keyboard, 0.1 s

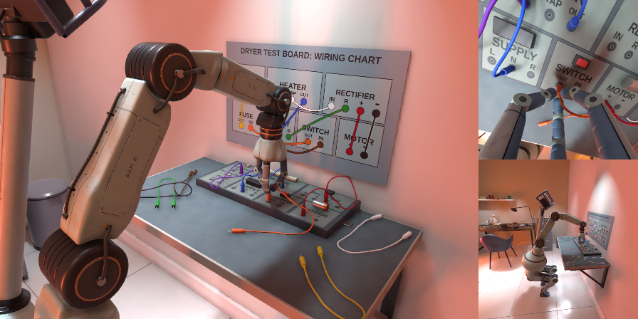R 89 432 895, 0 100 -1, 67 0 -74, 8, tips 0 -12 147, 11 7 147, -10 6 147. Base. Camera 505, 0 36 93, 100 -1 0

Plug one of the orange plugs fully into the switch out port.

> x8 thumb 0 -5 4 index 7 3 5 middle -9 4 5
